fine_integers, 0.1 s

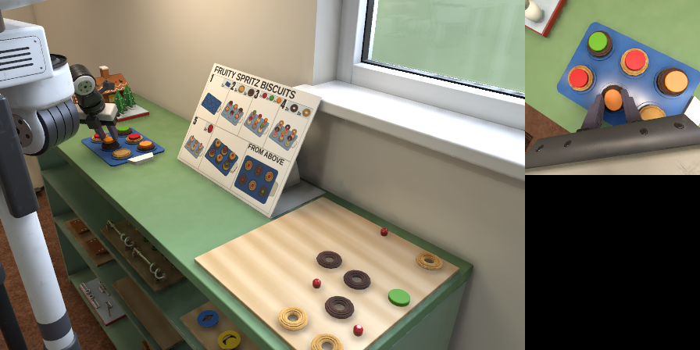R 577 362 47, 37 23 -90, 52 -86 -1, 31. Camera -80 -787 560, 69 56 -46, 64 -77 0
57668,36195,4715,-28360,-7882,-6540,3066

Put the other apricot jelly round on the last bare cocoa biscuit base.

57637,36149,3913,-28344,-7880,-6524,2901
